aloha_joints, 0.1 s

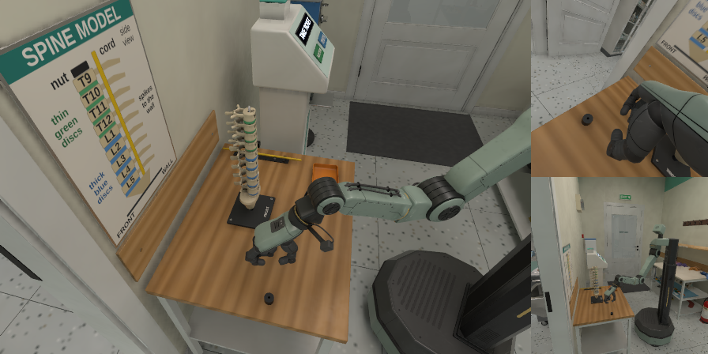R joints -49 36 77 -2 -75 10, 542 559 93, -4 6 -100, 76 65 1, 19, tips 22 30 129, 23 84 130, 8 52 90, -14 48 80. Torso joints 538. Base. Camera 312 887 825, 43 -56 -71, -80 -60 -1
[-0.858, 0.621, 1.343, -0.037, -1.309, 0.169, 0.17, 0.022, 0.030, 0.129, 0.023, 0.084, 0.130, 0.008, 0.052, 0.090, -0.014, 0.048, 0.080, 0.538, 0.000, 0.000, 0.000]

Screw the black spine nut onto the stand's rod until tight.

[-0.873, 0.621, 1.278, 0.006, -1.244, 0.033, 0.17, 0.022, 0.030, 0.129, 0.023, 0.084, 0.130, 0.008, 0.052, 0.090, -0.014, 0.048, 0.080, 0.538, 0.000, 0.000, 0.000]
